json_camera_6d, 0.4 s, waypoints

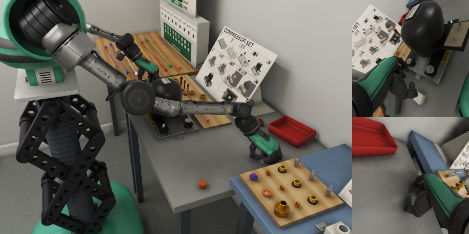R 303 155 1020, 0 84 55, 92 22 -34, 12, tips 17 27 107, 18 65 107, 6 45 64, -10 41 58, -22 41 53. L -116 -133 1320, 1 84 55, -97 -13 21, 20, tips 17 -23 107, 17 -71 108, 7 -44 74, -10 -40 66, -21 -39 59. Base. Camera 1485, -1 -84 -55
{"right": {"position": [0.303, 0.155, 1.020], "rotation": [0.400, -0.502, 0.767, 0.917, 0.215, -0.337], "gripper": 0.012, "thumb": [0.017, 0.027, 0.107], "index": [0.018, 0.065, 0.107], "middle": [0.006, 0.045, 0.064], "ring": [-0.010, 0.041, 0.058], "little": [-0.022, 0.041, 0.053]}, "left": {"position": [-0.116, -0.133, 1.320], "rotation": [-0.241, 0.532, -0.812, -0.970, -0.126, 0.206], "gripper": 0.020, "thumb": [0.017, -0.023, 0.107], "index": [0.017, -0.071, 0.108], "middle": [0.007, -0.044, 0.074], "ring": [-0.010, -0.040, 0.066], "little": [-0.021, -0.039, 0.059]}, "base": [0.000, 0.000, 0.000]}

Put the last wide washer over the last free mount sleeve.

{"right": {"position": [0.303, 0.151, 1.017], "rotation": [0.400, -0.501, 0.768, 0.916, 0.217, -0.336], "gripper": 0.000, "thumb": [0.018, 0.030, 0.106], "index": [0.018, 0.061, 0.107], "middle": [0.006, 0.045, 0.064], "ring": [-0.010, 0.041, 0.058], "little": [-0.021, 0.040, 0.053]}, "left": {"position": [-0.115, -0.133, 1.320], "rotation": [-0.243, 0.537, -0.808, -0.970, -0.126, 0.208], "gripper": 0.020, "thumb": [0.017, -0.023, 0.107], "index": [0.017, -0.071, 0.108], "middle": [0.007, -0.044, 0.074], "ring": [-0.010, -0.040, 0.066], "little": [-0.021, -0.039, 0.059]}, "base": [0.000, 0.000, 0.000]}
